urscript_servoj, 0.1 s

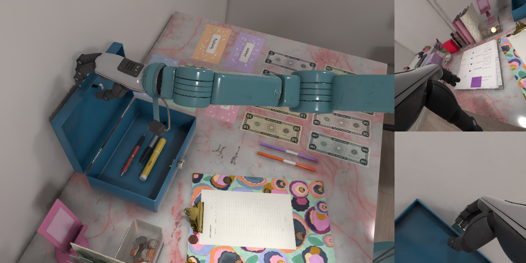R joints 67 45 -19 67 -10 -54 51, 715 -625 241, 47 -49 -73, 50 -53 68, 33, tips 15 24 125, 21 71 126, 4 71 126. L joints 98 3 -81 122 54 -115 107, 407 -39 160, 0 0 -100, -100 0 0, 96, tips 15 12 123, 21 -106 124, 4 -106 125. Torso joints 184. Camera 775 -65 815, -28 -52 -80, -90 43 4
servoj([1.1692, 0.7815, -0.3308, 1.1740, -0.1688, -0.9394, 0.8851]) # right
rq_move(169) # right
set_thumb([0.015, 0.024, 0.125]) # right
set_index([0.021, 0.071, 0.126]) # right
set_middle([0.004, 0.071, 0.126]) # right
servoj([1.7191, 0.0576, -1.4125, 2.1363, 0.9447, -2.0133, 1.8722]) # left
rq_move(0) # left
set_thumb([0.015, 0.012, 0.123]) # left
set_index([0.021, -0.106, 0.124]) # left
set_middle([0.004, -0.106, 0.125]) # left
set_torso([0.184])

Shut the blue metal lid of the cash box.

servoj([1.1508, 0.8100, -0.3226, 1.3034, -0.0382, -1.1236, 0.8116]) # right
rq_move(187) # right
set_index([0.021, 0.064, 0.125]) # right
set_middle([0.004, 0.065, 0.124]) # right
servoj([1.7202, 0.0558, -1.4121, 2.1321, 0.9451, -2.0125, 1.8698]) # left
